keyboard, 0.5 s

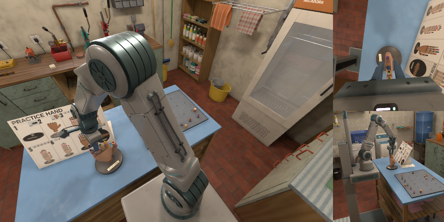R -345 580 301, -16 97 -17, -73 -1 69, 28. Base. Camera 776, 0 74 68, 100 0 0

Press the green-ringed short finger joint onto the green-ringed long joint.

> d1 r27 w3 e1
